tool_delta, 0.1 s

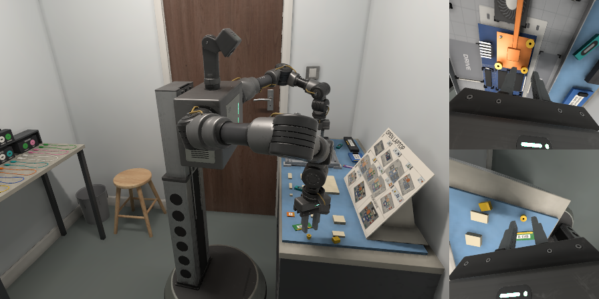R 264 644 780, 0 100 0, -94 0 -34, 30. L 507 629 1515, 1 100 -1, 98 -1 -21, 31. Base. Camera 1509, -2 40 92, 100 4 0

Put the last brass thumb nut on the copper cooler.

R499499505 L500500500500500500500 B500500500
